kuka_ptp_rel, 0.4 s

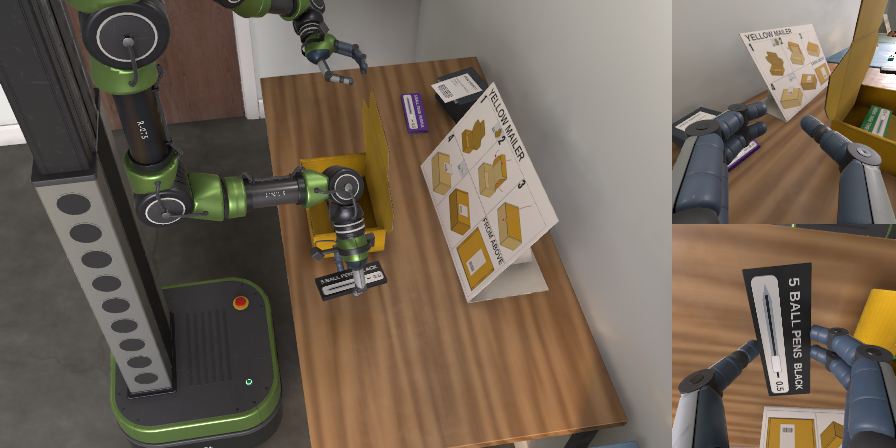R joints -7 -8 89 -41 -81 -87, 413 -252 112, 0 0 -100, -17 98 0, 49, tips 0 -33 145, 12 33 146, -12 33 146. L joints 39 23 34 54 -112 -46, 519 297 196, 65 -74 -19, -76 -63 -17, 35, tips 0 26 146, 12 -26 147, -12 -25 147. Torso joints 838. Base. Camera 230 -1137 1445, 10 61 -79, 99 -16 0

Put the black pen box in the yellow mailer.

R: PTP_REL {A1 -14.85, A2 -1.88, A3 5.37, A4 1.87, A5 6.41, A6 -13.20}
R: GRIP(34.0)
L: PTP_REL {A1 -0.07, A2 0.32, A3 -0.59, A4 -0.04, A5 0.20, A6 -0.15}
